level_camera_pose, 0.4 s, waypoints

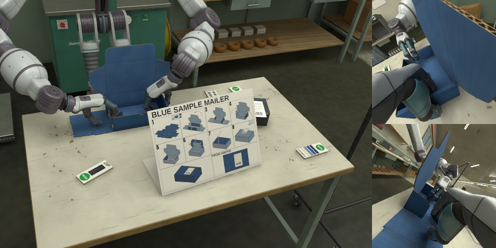R -255 981 1229, 41 90 17, 83 -44 34, 38, tips 21 29 153, 30 88 154, 6 87 154. L -43 991 1345, 7 99 14, 92 -12 37, 44, tips 21 -26 153, 30 -90 154, 6 -89 154. Base. Camera 1019, 5 62 78, 100 -8 0
R436745557541590517583456534038t500500500i500500500m500500500 L489748586507599514592488537044t500500500i500500500m500500500 B500500500

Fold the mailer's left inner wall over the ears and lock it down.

R454745557540590517583456534026t500505500i500492500m500493500 L489750586508598516592486537054m499480504
